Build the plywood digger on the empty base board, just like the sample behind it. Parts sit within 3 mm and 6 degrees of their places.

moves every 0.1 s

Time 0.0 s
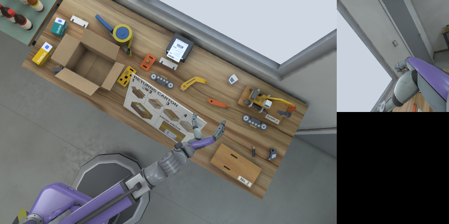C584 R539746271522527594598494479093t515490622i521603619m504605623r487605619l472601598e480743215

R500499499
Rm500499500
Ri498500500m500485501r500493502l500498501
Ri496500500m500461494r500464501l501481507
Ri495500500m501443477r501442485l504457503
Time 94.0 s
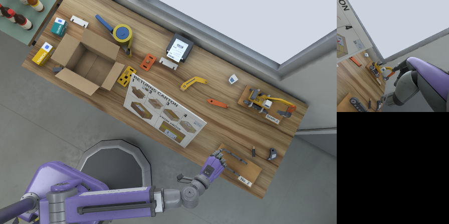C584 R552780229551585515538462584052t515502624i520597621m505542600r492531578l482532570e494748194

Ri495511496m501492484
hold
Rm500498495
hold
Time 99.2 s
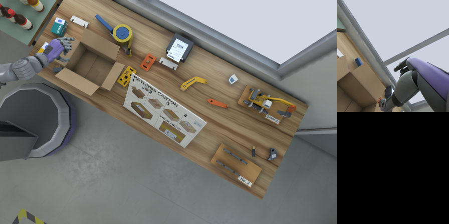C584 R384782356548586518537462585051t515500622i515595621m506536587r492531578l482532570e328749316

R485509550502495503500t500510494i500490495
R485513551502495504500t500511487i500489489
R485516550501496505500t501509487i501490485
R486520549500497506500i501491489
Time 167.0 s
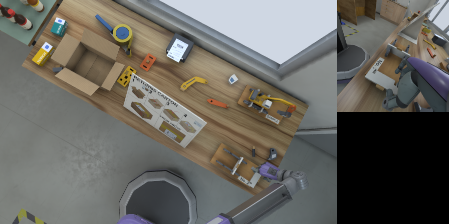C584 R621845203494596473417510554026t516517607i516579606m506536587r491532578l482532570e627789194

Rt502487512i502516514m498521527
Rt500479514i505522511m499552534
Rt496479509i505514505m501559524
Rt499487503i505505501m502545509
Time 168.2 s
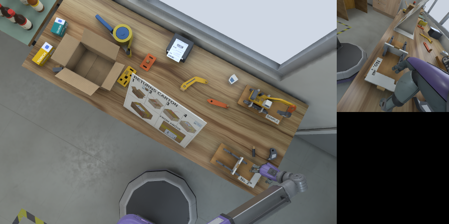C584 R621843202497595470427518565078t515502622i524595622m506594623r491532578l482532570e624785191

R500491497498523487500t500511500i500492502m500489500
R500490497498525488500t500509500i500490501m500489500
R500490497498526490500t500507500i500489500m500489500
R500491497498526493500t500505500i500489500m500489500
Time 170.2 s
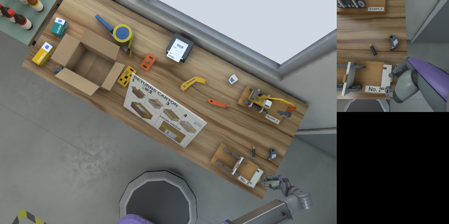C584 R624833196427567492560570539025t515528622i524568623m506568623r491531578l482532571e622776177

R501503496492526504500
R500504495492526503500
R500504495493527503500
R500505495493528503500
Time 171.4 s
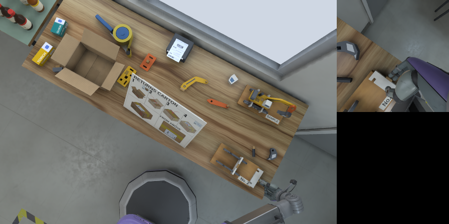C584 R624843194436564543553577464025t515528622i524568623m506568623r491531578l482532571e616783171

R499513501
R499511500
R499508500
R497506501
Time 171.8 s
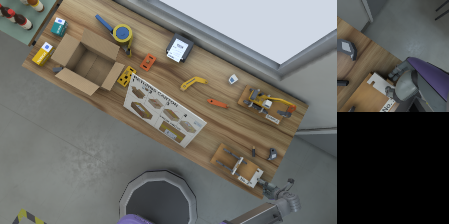C584 R624847195436564543553577464025t515528622i524568623m506568623r491531578l482532571e616788172

R494503503
R492500505
R491499506
R492498505
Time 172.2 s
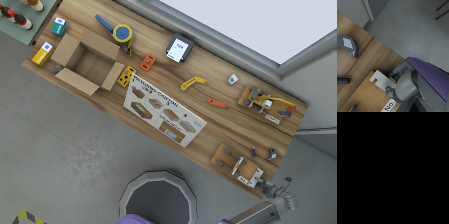C584 R621848197436564543553577464025t515528622i524568623m506568623r491531578l482532571e613788173

R495495503
R498493501t500501500i500499500
R499493500t500506498i500497499m500497499r500500498l501500499
R499494500t500502500i500497500m500498500r500500499l500501500
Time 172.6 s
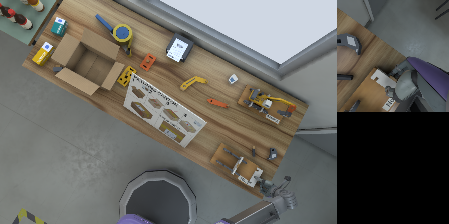C584 R620846197436564543553577464023t515529621i524567623m506567622r491531578l482532570e612787174

R497494501t500505499m500498500l501500500
R496494502t500498501i500502500m500500501r500500501l500500501
R496494502t500500501i500499500m500498500
R497495502t500500501m500498499
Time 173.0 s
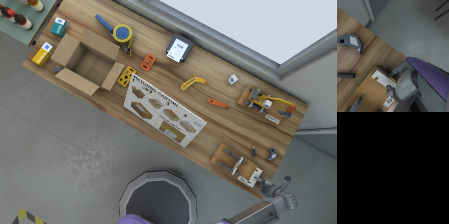C584 R619844198436564543553577464021t515531622i524566623m507567623r491531578l482532570e611785174

R497495502t501507498i499495499m500495498r500499497l501500499
R498496501t501509497i499494499m500495498r500499496l501500497
Rt500500501i500500501m500500501r499500500l500501501
R499499500t499497501m500502501r500501501l500501502
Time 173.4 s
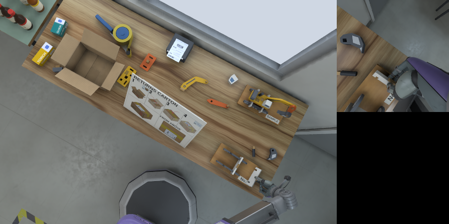C584 R618843198436564543553577464009t516537620i523561622m507562622r491531576l482532569e610784175

Rt500506498i500498499m500497499r500500499l501500500
Rt500498501i500499500m500500501r500500501l501500501
Rt500502500i500498500m500499500r500500499
Rt500504499i500497500m500499500r500499496l501500497
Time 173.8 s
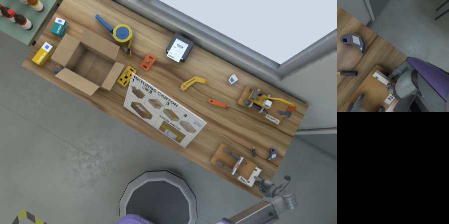C584 R618843199436564543553577464011t515536621i523562623m507562623r491531578l482532570e610784175

Rm500497499l502499496
Rt500498501i501500500m500500501r500500501l500501502
Ri501500500
Rt500502500i500498500m500499500r500500501l500501502
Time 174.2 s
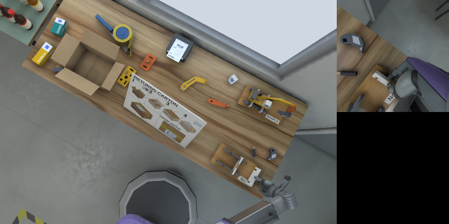C584 R618843199436564543553577464009t515537621i524560622m507562623r491531578l482532570e610784175

Rt500506498i499495499m499497498r500499496l501499496
Rl502499496
Rm500497499r500499496l502499496
Rt501504499r500499496l501500496
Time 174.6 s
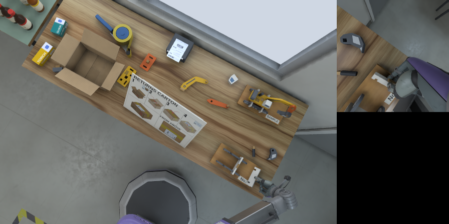C584 R618843199436564543553577464005t515539621i524558622m506560622r492530574l483531566e610784175

Rm500498500r500499496l501499496
Rr500499496l501500497
Rt501505498r500499496l501500498
hold
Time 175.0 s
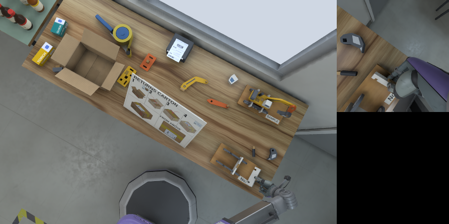C584 R618843199436564543553577464005t515539621i524558622m506560622r492529570l483531561e610784175

hold
R499494500
R499488500
R499482500499500499500
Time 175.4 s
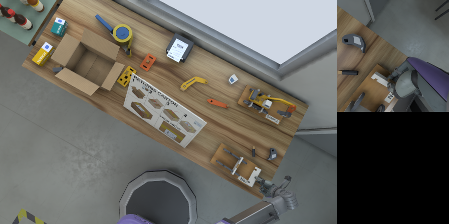C584 R618841199436564543553577464005t515539621i524558622m506560622r492528569l483531560e610782175

R499479500498501498500
R494475503494504493500
R488473507490507488500
R480473511487509483500
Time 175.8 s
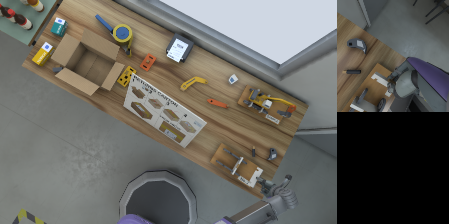C584 R616831200445573540558568455005t515539621i524558622m506560622r492528569l483531560e603772179

R476476514486509480500
R472479517488508479500
R468482520489506479500
R463485523491504479500
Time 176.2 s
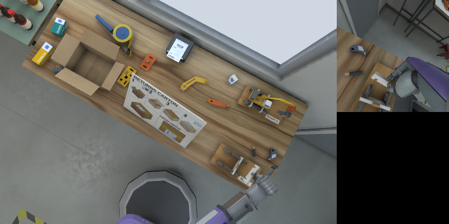C584 R606823206474592530568539438005t515539621i524558622m506560622r492528569l483531560e577764191

R459488526492502480500
R456493528493499484500
R456498528494496489500
R459506527493494495500
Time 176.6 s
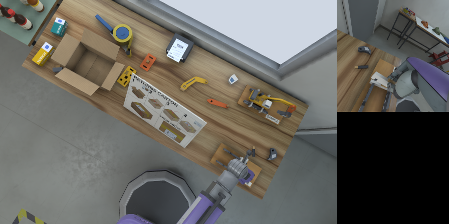C584 R589820217497598520575515435005t515539621i524558622m506560622r492528569l483531560e551764203

R465513524492494499500
R476518517492495501500
R487518509493497501500
R495513503
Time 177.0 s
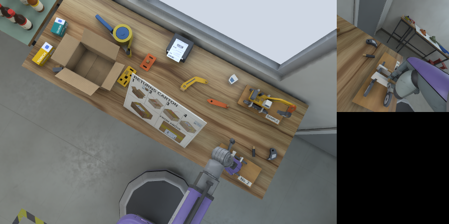C584 R578827224498600508579507439005t515539621i524558622m506560623r492528569l483531560e542771213

R499505501499500500500
R500501499
hold
hold
hold
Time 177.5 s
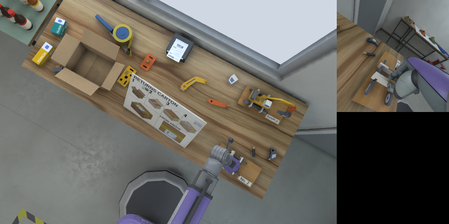C584 R578829225498600507579506439005t515539621i524558622m506560623r492528569l483531560e542772214

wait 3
R501499499
hold
Rm500497499r500500498
hold
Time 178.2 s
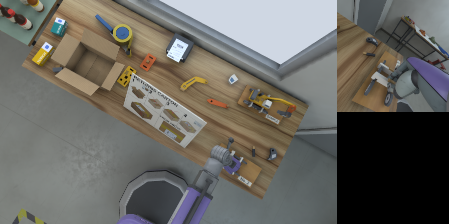C584 R578828224498600507579506439005t515539621i524558622m506560622r492528569l483531560e542772214

hold
R500501500499500500500
R500503500498501499500
R500504500498501498500
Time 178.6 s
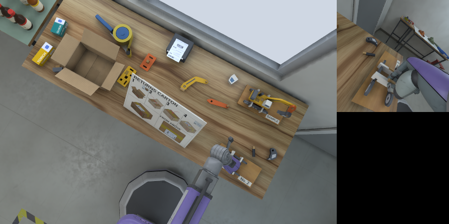C584 R578829225499600505579505439005t515539621i524558622m506559622r492529569l483531560e542773215

R500504500497500498500
R500503499
R500502499499500499500
R500502499
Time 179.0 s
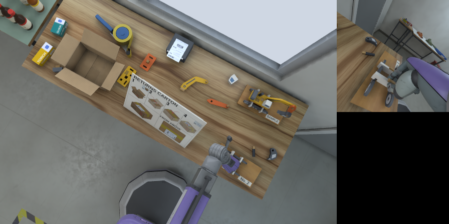C584 R578831224500600503579501439005t515539621i524558622m506559622r492529568l483531560e541775216

R500503500
R500504500
R500505499
R500505499
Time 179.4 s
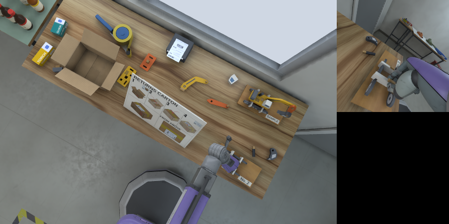C584 R578833225501600503579501439005t515539621i524558622m506559622r492529568l483531560e541777216

R500505499
R500505499
R500504499
R501504499
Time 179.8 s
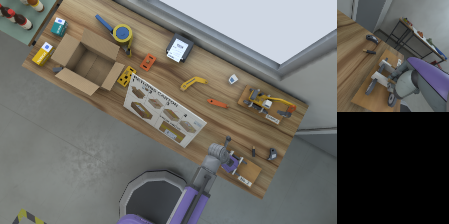C584 R578835224501600503579501439005t515539621i524558622m506559622r492529568l483531560e541779216

R501505500
R500505500
R500505499
R500504499
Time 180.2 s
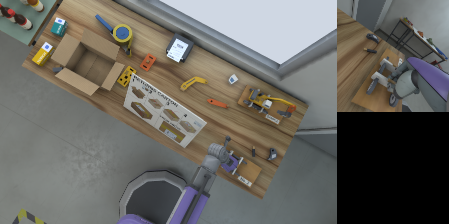C584 R578838225500600503579501439005t515539621i524558622m506559622r492529568l483531560e541780216

R500503499
hold
R500500499
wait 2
Rt500502500i500499500m500499500r500500499
Rt500500501i500501500m499500500r500500501
Rt500499500m500501500r499500500
Ri500501500r500500499
Rt500499499i500501500m500501500r500500499
Rt500499500i500502501m500502500
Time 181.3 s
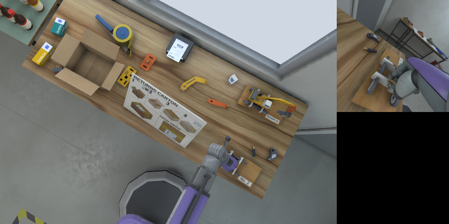C584 R578838224500600503579501439008t515537621i524559622m506561623r492529569l483531560e541781216

Rt500497500i500503501m500503500
Rt500496500i500504501r500501503l500500502
Rr499502505l499501505
Rt500497501r499502506l499500505
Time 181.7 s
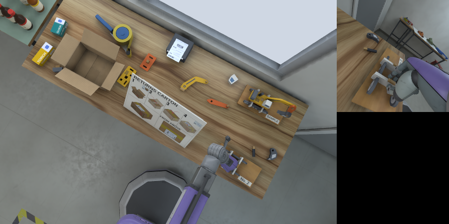C584 R578838224500600503579501439015t515533621i524563623m506564623r492530573l483531564e541781216

hold
Rr500501503l500501502
Rr500501503l500502505
hold
Rr500500501
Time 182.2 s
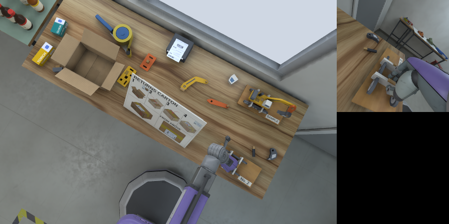C584 R578838224501600503579501439017t514532622i524564623m506564623r491532578l482532569e541781216

hold
R500494499l500500501
R500487499
R500480499
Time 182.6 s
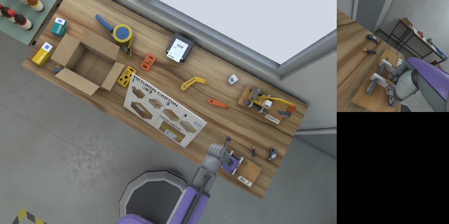C584 R578835224501600503579501439017t514532622i524564623m506564623r491531579l482532570e541779216

R500476500501501499500
R499472503505501495500
R497469507509500491500
R496469511512499489500
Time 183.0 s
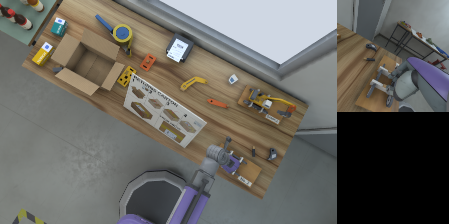C584 R577823227509599512579500438017t514532622i524564623m506564623r491531579l482532570e538771214

R496471516513499488500
R497472519513500488500
R496471523513499489500
R496471526513498490500
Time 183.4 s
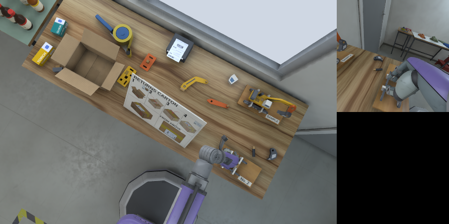C584 R576811236524592530579499439017t514532622i524564623m506564623r491531579l482532570e530764213

R496470529513498491500
R496469533512499493500
R496468536511498495500
R496468539508498497500
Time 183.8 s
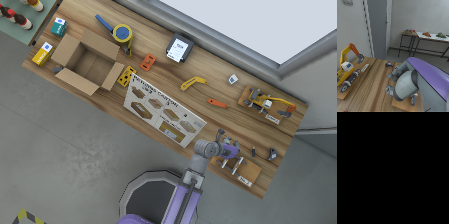C584 R575798251531584544581501441017t514532622i524564623m506564623r491531579l482532570e526757218

R496468540506498499500
R497469541503498500500
R497469541501498501500
R497470540501498502500
